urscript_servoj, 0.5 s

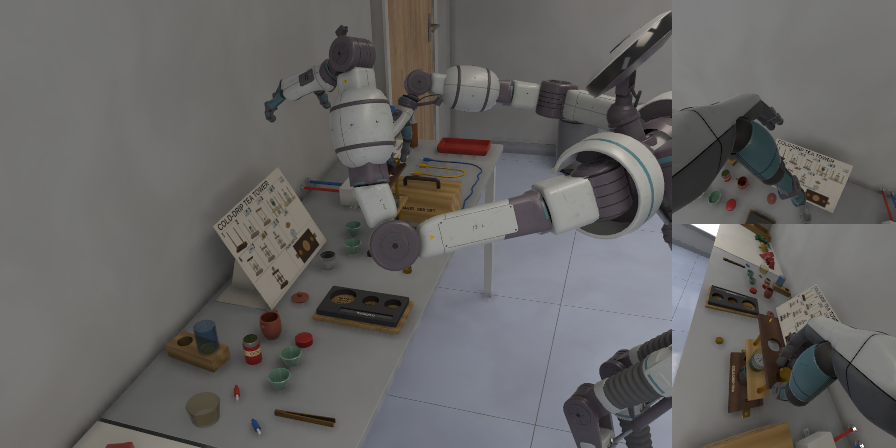R joints 114 22 -74 70 103 -71 -38, 852 51 275, 1 1 -100, 12 99 1, 31, tips 22 31 153, 33 79 153, 9 85 154. L joints 98 52 -11 102 41 -109 77, 754 506 604, 54 -33 -77, -53 -85 0, 119, tips 21 14 152, 30 -130 154, 6 -130 154. Torso joints 410. Base. Camera -613 1603 1189, 67 -58 -47, -68 -72 -8
servoj([1.9888, 0.3831, -1.2993, 1.2230, 1.7934, -1.2337, -0.6704]) # right
rq_move(188) # right
set_thumb([0.022, 0.031, 0.153]) # right
set_index([0.033, 0.079, 0.153]) # right
set_middle([0.009, 0.085, 0.154]) # right
servoj([1.7035, 0.9083, -0.1940, 1.7725, 0.7204, -1.9056, 1.3522]) # left
rq_move(0) # left
set_thumb([0.021, 0.014, 0.152]) # left
set_index([0.030, -0.130, 0.154]) # left
set_middle([0.006, -0.130, 0.154]) # left
set_torso([0.410])
set_base([0.000, 0.000, 0.0000])

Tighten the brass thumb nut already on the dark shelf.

servoj([1.9821, 0.3714, -1.2959, 1.2031, 1.7961, -1.2500, -0.6963]) # right
rq_move(180) # right
set_thumb([0.022, 0.030, 0.153]) # right
set_index([0.034, 0.087, 0.155]) # right
set_middle([0.009, 0.086, 0.154]) # right
servoj([1.7027, 0.9076, -0.1942, 1.7695, 0.7202, -1.9030, 1.3510]) # left
set_thumb([0.021, 0.013, 0.152]) # left
